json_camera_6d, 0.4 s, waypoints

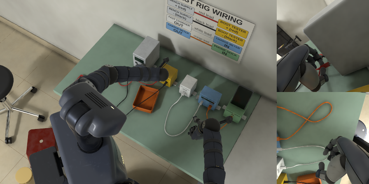R 266 149 1554, -33 -41 85, 16 87 48, 11, tips 18 29 106, 17 66 107, 6 43 74, -10 41 66, -21 39 60. L 1 -100 1851, -20 29 94, 85 53 1, 0, tips 18 -36 105, 19 -56 108, 7 -46 62, -10 -43 56, -22 -42 51. Base. Camera 1569, -3 -51 -86
{"right": {"position": [0.266, 0.149, 1.554], "rotation": [0.929, -0.292, 0.225, 0.157, 0.865, 0.476], "gripper": 0.011, "thumb": [0.018, 0.029, 0.106], "index": [0.017, 0.066, 0.107], "middle": [0.006, 0.043, 0.074], "ring": [-0.010, 0.041, 0.066], "little": [-0.021, 0.039, 0.060]}, "left": {"position": [0.001, -0.100, 1.851], "rotation": [0.493, -0.797, 0.349, 0.848, 0.530, 0.014], "gripper": 0.000, "thumb": [0.018, -0.036, 0.105], "index": [0.019, -0.056, 0.108], "middle": [0.007, -0.046, 0.062], "ring": [-0.010, -0.043, 0.056], "little": [-0.022, -0.042, 0.051]}, "base": [0.000, 0.000, 0.000]}

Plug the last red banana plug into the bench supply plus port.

{"right": {"position": [0.266, 0.149, 1.554], "rotation": [0.929, -0.292, 0.226, 0.157, 0.866, 0.476], "gripper": 0.011, "thumb": [0.018, 0.028, 0.107], "index": [0.017, 0.066, 0.107], "middle": [0.006, 0.043, 0.074], "ring": [-0.010, 0.041, 0.065], "little": [-0.021, 0.039, 0.059]}, "left": {"position": [0.002, -0.103, 1.854], "rotation": [0.492, -0.797, 0.350, 0.848, 0.530, 0.014], "gripper": 0.000, "thumb": [0.021, -0.055, 0.094], "index": [0.023, -0.036, 0.094], "middle": [0.007, -0.046, 0.062], "ring": [-0.011, -0.043, 0.056], "little": [-0.021, -0.042, 0.051]}, "base": [0.000, 0.000, 0.000]}
